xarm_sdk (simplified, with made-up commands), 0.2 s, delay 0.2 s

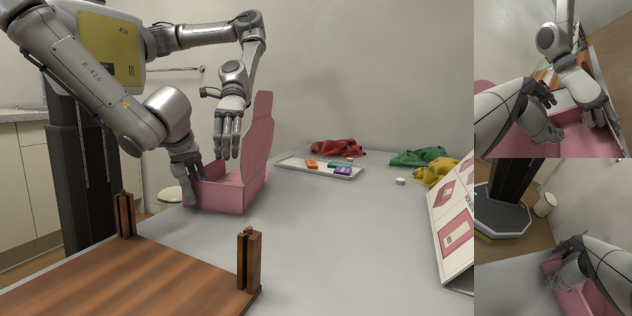R 578 -147 788, 27 6 -96, -58 81 -11, 35, tips 16 36 135, 28 114 133, 6 60 131, -13 52 120. L 626 -85 893, 8 -17 -98, -49 85 -19, 52, tips 13 -17 134, 25 -84 136, 7 -85 135, -12 -85 131. Base. Camera 980 -608 1037, -50 83 -24, 85 52 1
right.set_servo_cartesian([578.3, -146.5, 787.8, -173.6, 14.5, -142.8])
right.set_gripper_position(290)
right.move_thumb(16.0, 35.9, 135.5)
right.move_index(27.9, 114.4, 132.9)
right.move_middle(5.6, 60.5, 130.8)
right.move_ring(-12.9, 52.0, 119.6)
left.set_servo_cartesian([625.7, -85.5, 893.2, -169.1, -0.8, -150.4])
left.set_gripper_position(423)
left.move_thumb(13.1, -17.0, 134.1)
left.move_index(25.0, -84.4, 135.7)
left.move_middle(6.6, -85.2, 135.2)
left.move_ring(-11.5, -85.3, 131.0)
base.move(0.0, 0.0, 0.0)

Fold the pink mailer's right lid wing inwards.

right.set_servo_cartesian([578.4, -146.5, 787.5, -173.6, 14.6, -142.8])
right.set_gripper_position(282)
right.move_thumb(16.2, 36.2, 135.7)
right.move_index(26.9, 114.5, 132.9)
right.move_middle(5.6, 60.0, 130.8)
right.move_ring(-12.8, 51.9, 119.5)
left.set_servo_cartesian([621.1, -74.9, 890.6, -170.7, -1.1, -147.3])
left.set_gripper_position(418)
left.move_thumb(12.9, -17.4, 134.1)
left.move_index(24.9, -84.9, 135.2)
left.move_middle(6.6, -84.2, 135.2)
left.move_ring(-11.5, -85.1, 131.2)
